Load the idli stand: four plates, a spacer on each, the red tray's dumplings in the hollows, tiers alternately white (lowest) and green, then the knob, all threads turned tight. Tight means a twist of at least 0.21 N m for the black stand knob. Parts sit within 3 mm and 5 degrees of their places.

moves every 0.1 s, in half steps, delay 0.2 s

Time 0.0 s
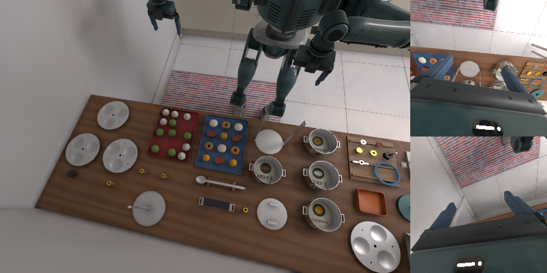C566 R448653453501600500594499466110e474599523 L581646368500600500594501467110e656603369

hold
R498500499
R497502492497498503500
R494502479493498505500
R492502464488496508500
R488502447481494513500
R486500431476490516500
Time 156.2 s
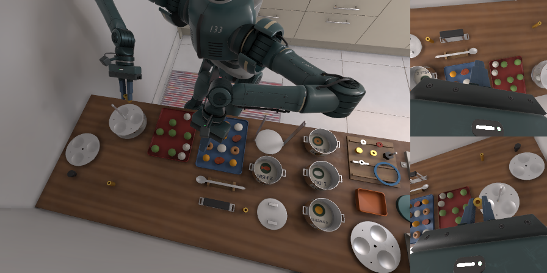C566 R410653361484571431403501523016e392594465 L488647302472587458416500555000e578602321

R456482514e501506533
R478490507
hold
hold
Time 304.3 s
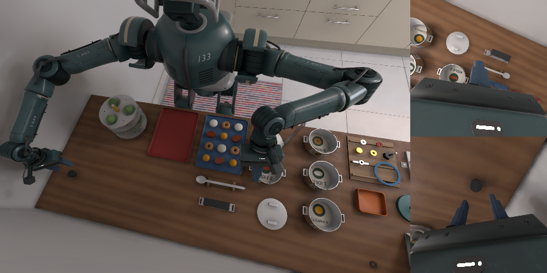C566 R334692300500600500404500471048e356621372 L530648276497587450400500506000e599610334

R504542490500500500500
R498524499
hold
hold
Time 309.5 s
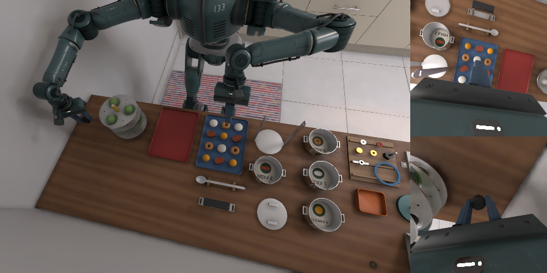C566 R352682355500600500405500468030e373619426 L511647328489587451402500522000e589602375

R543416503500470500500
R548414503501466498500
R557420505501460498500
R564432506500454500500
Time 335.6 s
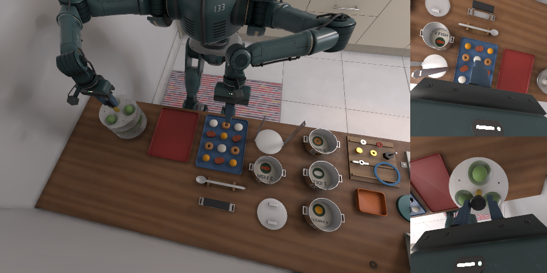C566 R396655357500600500400500510037e375604430 L511647328489587451402500522000e589602375

R499500502499386502500
R499500502499384502500
R500500500499386502500e500500500
R500500500499388502500
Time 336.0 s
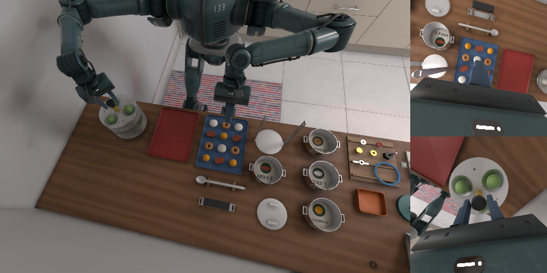C566 R396655357500600500425500434037e374606429 L511647328489587451402500522000e589602375

R500498500499388502500
R500500500499386502500
R498500499499386502500
R500502500500398503488
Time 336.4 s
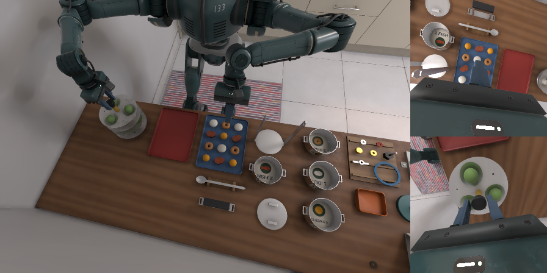C566 R396655357500600500498500400037e374607429 L511647328489586451402500522000e589602375

R500500500500438500500
R500500500500478500500
hold
R500500500500510500500
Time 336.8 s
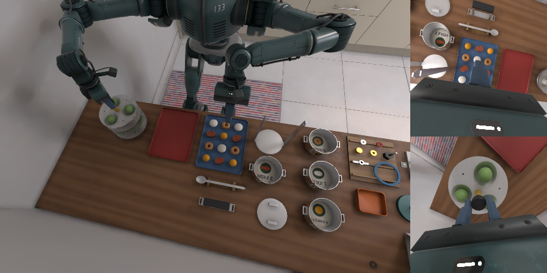C566 R396655357500600500561500421031e374609429 L511647328489587451402500522000e589602375

R500500500501550498493e502490501
R500500500501592498504
R499500502501610498500
R500500500501612498500
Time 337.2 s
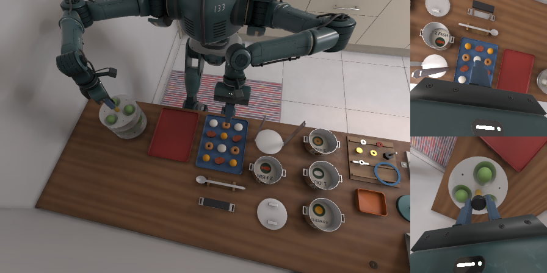C566 R396655357500600500550500414030e374608429 L511647328489586451402500522000e589602375

R500500500501612498500e502490504
R500500500501612498500
R500500500501614498500
R500500500503614497500
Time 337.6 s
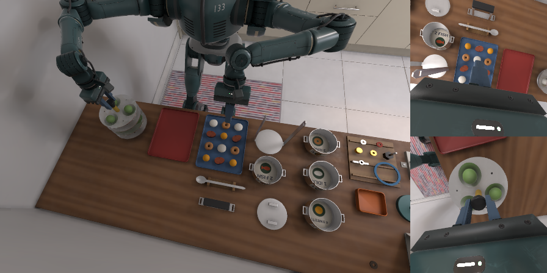C566 R396655357500600500472500404030e374607429 L511647328489587451402500522000e589602375

R500500500503614497500
R500500500503614497500e504488498
R500500500503612497500
R500500500503614497500
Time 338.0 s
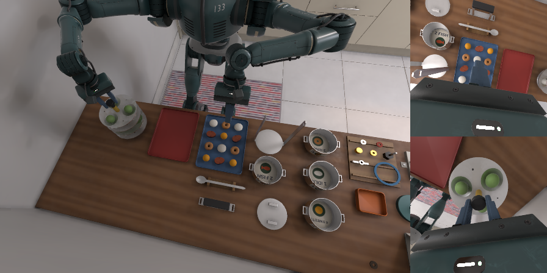C566 R396655357500600500410500456030e374606429 L511647328489586451402500522000e589602375

R500500500501614498500
R500500500500614497500e503490500
R500500500500614497500
R500500500500612497500
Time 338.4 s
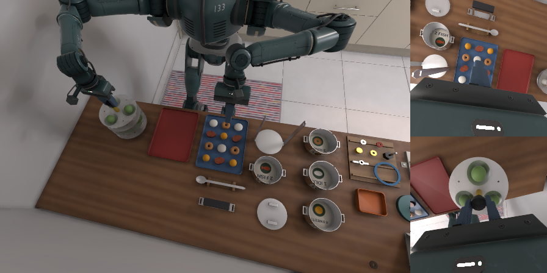C566 R396655357499600500406499535030e375604429 L511647328489586451402500522000e589602375

R500500500500614497500
R500500500500614497500e503488503
R500500500500614497500
R500500500501612498500
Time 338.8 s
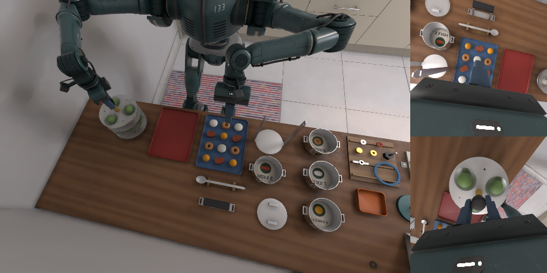C566 R396655357500600500462500593030e375602430 L511647328489587451402500522000e589602375

R500500500501612498500
R500500500501604498500e504486501
R500500500501564498500
R500500500501524498500
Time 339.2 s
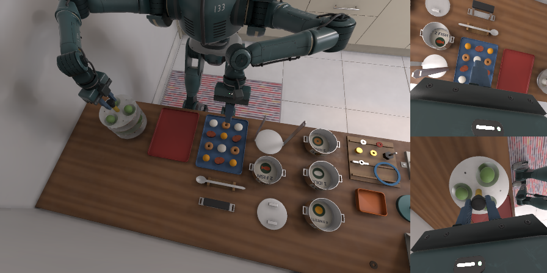C566 R396655357500600499542501591030e376600430 L511647328489586451402500522000e589602375

hold
hold
R500500500501500498510
R500500500501500498507
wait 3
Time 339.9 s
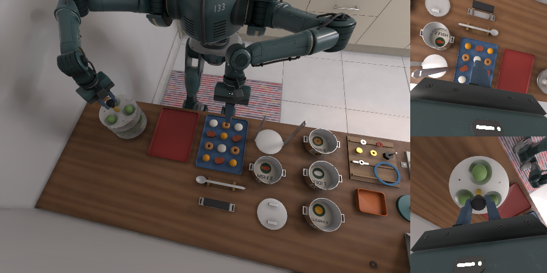C566 R396655357500600499566501575030e376598430 L511647328489586451402500522000e589602375

hold
hold
hold
R500500500500490500500
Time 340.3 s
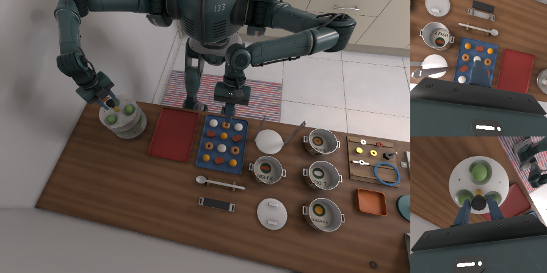C566 R396655357500600500566500575037e376598430 L511647328489587451402500522000e589601375

R500500500500450500500
R499500502499410502500
R500500500499390502500
R500502500499388502500
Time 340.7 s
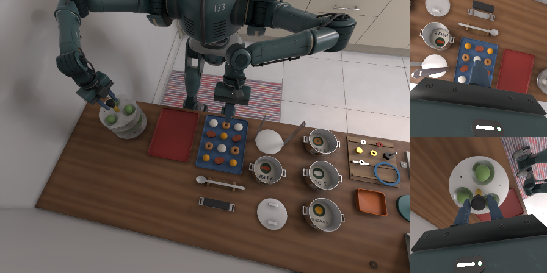C566 R396655357500600500546500589037e376599430 L511647328489586451402500522000e589601375

R500500500499386502500e498506499
R499500502499388502500
R500498500499386502500
R500500500499386502500
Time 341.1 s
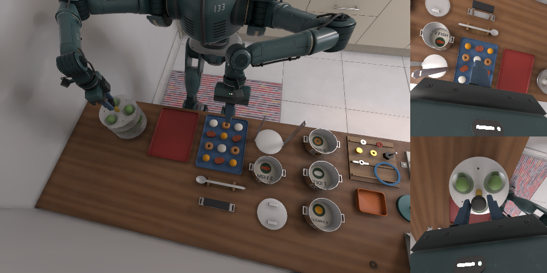C566 R396655357501600500467500594037e375602430 L511647328489587451402500522000e590602375

R500500500499388502500
R500502500499388502500e499504502
R500500500499386502500
R500500500499386502500
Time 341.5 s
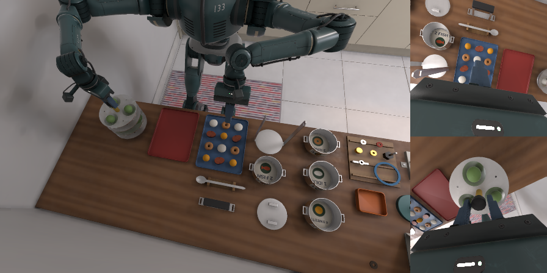C566 R396655357500600500408500540037e375604429 L511647328489586451402500522000e589602375

R499500502499388502500
R500500500499388502500
R500500500499386502500e500502500
R500500500499386502500
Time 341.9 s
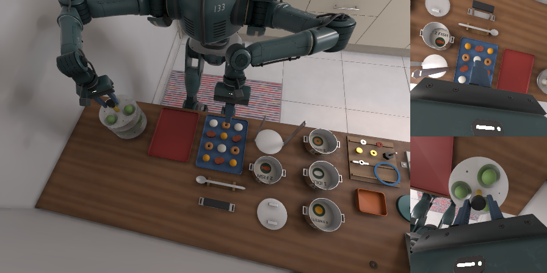C566 R396655357500600500409500460037e374605429 L511647328489586451402500522000e589602375

R500500500499388502500
R500500500499386502500
R500500500500388500500
R500500500499388502500e500502497
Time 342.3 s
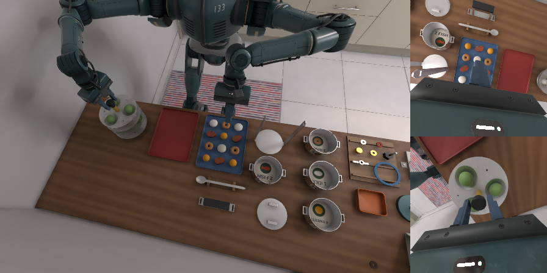C566 R396655357500600500468500405037e374607429 L511647328489586451402500522000e589602375

R500502500499388502500
R500500500499396502483
R500500500500436500500
R500500500500478500500
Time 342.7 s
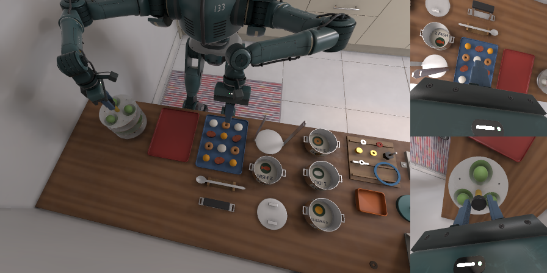C566 R396655357500600500547500412037e374608429 L511647328489586451402500522000e589602375

hold
R499500502500512500500
R499504502501552498500
R500508500501594498500e502494501
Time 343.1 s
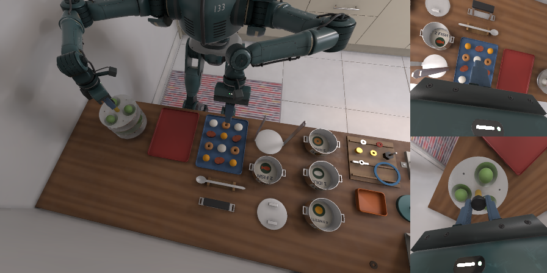C566 R396655357500600500562500421030e374609429 L511647328489587451402500522000e589602375

R500512500501616498500e502492501
R500514500501620498500e500494503
R500518500503618497500
R500522500503618497500
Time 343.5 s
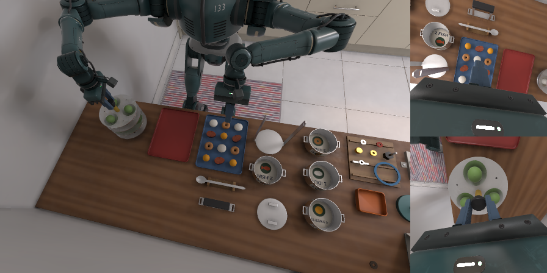C566 R396655357500600499500499400030e374607429 L511647328489586451402500522000e589602375

R499522502503622497500
R499522502503620497500
R500522500504620495500e502494501
R500522500504618495500
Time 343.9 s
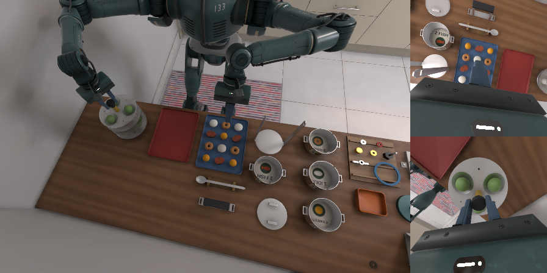C566 R396655357499600498424499435030e374607429 L512647328489586451402500522000e589602375

R500522500505620497500
R500522500505620497500
R500522500504620495500
R500522500503620497500e502494501
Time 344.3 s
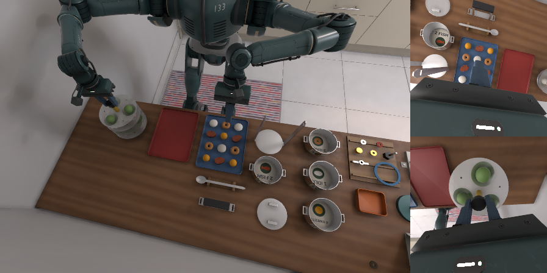C566 R396655357499600499401499515030e374605430 L512647328489586451402500522000e589602375

R500522500503618497500e502492501
R500522500503618497500e502494501
R500522500503620497500e502496501
R500522500503616497500
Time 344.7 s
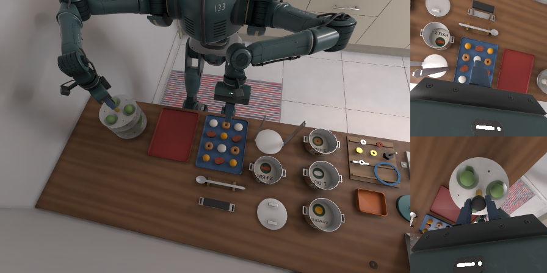C566 R396656357499600499446500584030e375603430 L512647328489586451402500522000e589602375

R500520500503596497500
R500520500503570497500
R500520500503538497500
hold
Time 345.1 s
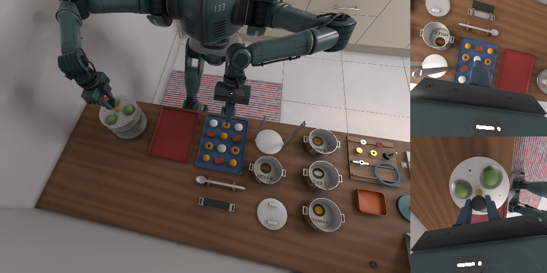C566 R396656357499600499518501598030e376601430 L511647328489586451402500522000e589602375

hold
R500520500503504500500
R500520500503514500500
R500520500503526500500
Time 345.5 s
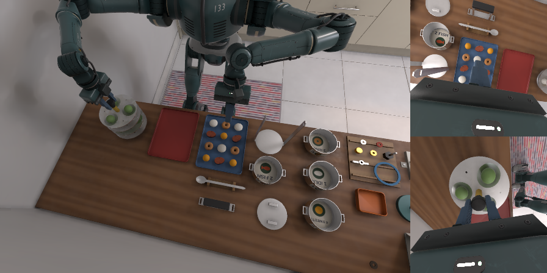C566 R396656357500600499528501596030e376601430 L511647328489586451402500522000e589602375

R500520500501532498500
R500520500503530497500
R500520500503520497500
hold
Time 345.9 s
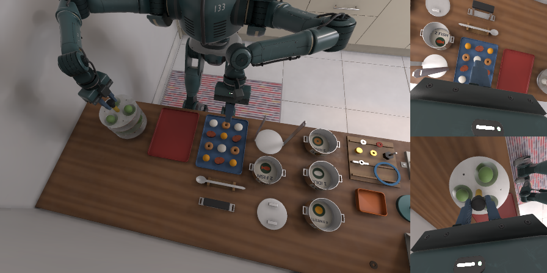C566 R396656357500600499543501590030e376601430 L511647328489586451402500522000e589602375

R500520500503504500500
hold
R500520500503502500510
R500516500503502500507
R500508500501500498516
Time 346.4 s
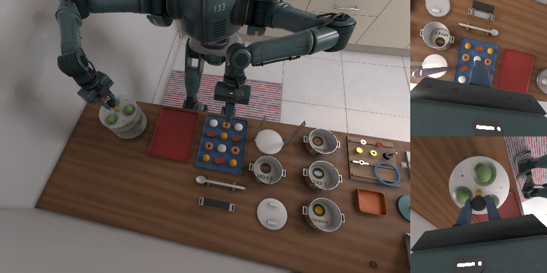C566 R396656357500600499548501588030e376601430 L511647328489586451402500522000e589602375

R501488498
R502482501
R500472500
R502456501
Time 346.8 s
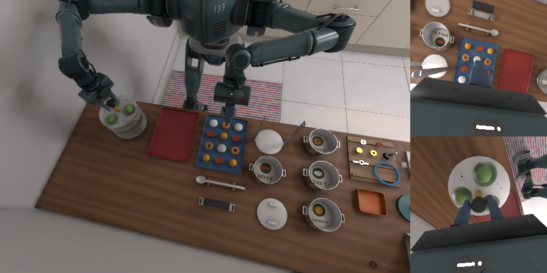C566 R396657357500600500548500588037e376601430 L511647328489587451402500522000e589602375

R514436515e508470509
R527426529
R543432545
R550448552
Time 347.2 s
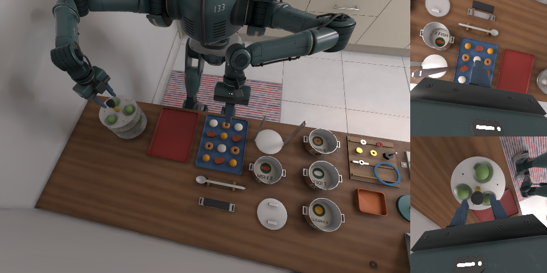C566 R397648358500600500548500587048e377597431 L511647327489587451402500522000e589602375

R543464545
R530476532
R515490516
hold
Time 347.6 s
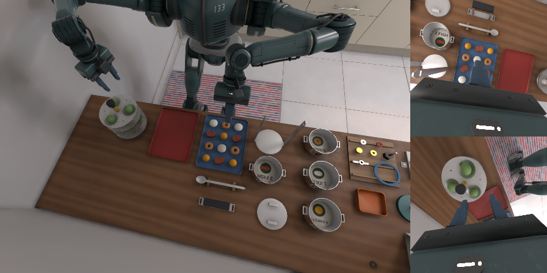C566 R406636367500600499549501587048e376592437 L511647328489586451402500522000e589602375

R500500500
hold
hold
hold
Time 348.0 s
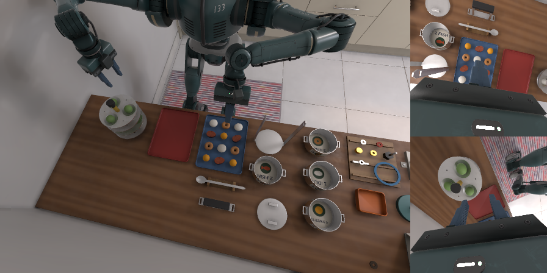C566 R408634369500600499549500587048e376592438 L511647328489587451402500522000e589602375

hold
hold
hold
hold
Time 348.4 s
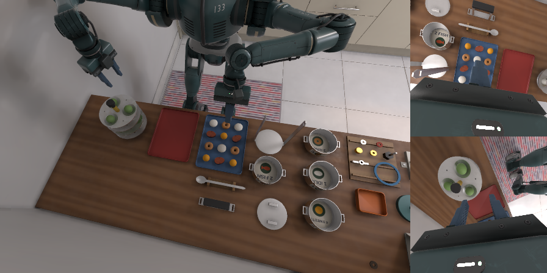C566 R408634369500600500549500587048e376592437 L511647328489586451402500522000e589602375

hold
hold
hold
hold
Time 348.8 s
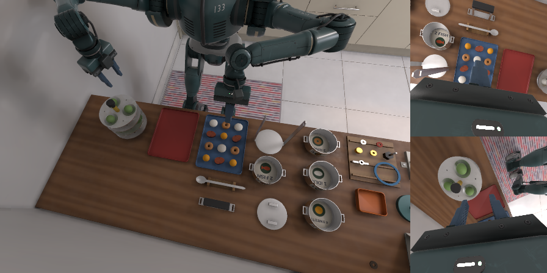C566 R408634369500600500549500587048e376592437 L511647328489586451402500522000e589602375

done
